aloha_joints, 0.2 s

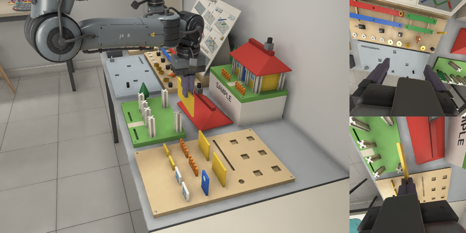R joints -22 8 -17 110 -4 -87 -68, 282 -166 155, 0 -1 -100, 100 0 0, 5. L joints -22 -1 5 117 6 -94 -11, 299 280 196, 0 0 -100, 0 -100 0, 94. Torso joints 687. Base. Camera 2 -941 611, 24 80 -55, 95 -30 -1
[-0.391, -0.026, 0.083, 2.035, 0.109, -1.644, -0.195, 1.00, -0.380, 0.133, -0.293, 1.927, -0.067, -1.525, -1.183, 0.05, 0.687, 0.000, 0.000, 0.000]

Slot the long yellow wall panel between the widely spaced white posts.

[-0.391, -0.026, 0.083, 2.035, 0.109, -1.643, -0.196, 1.00, -0.351, 0.187, -0.462, 1.934, -0.024, -1.539, -1.054, 0.00, 0.687, 0.000, 0.000, 0.000]
